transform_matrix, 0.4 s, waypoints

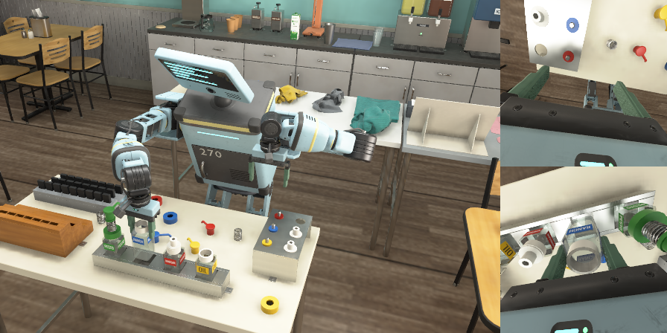R 628 -75 165, -5 -5 -100, 0 -100 5, 56. L 323 249 252, 0 0 -100, -1 -100 0, 110. Base. Camera 1616 575 1049, -83 -25 -49, -30 95 3
right matrix: 0.999 0.004 -0.051 0.628 0.001 -0.999 -0.052 -0.075 -0.051 0.052 -0.997 0.165; gripper: 0.056
left matrix: 1.000 -0.008 -0.004 0.323 -0.008 -1.000 -0.001 0.249 -0.004 0.001 -1.000 0.252; gripper: 0.110
base: 0.000 0.000 0.000

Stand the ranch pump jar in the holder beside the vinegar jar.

right matrix: 0.999 0.002 -0.045 0.629 0.000 -0.999 -0.055 -0.076 -0.045 0.054 -0.997 0.158; gripper: 0.053
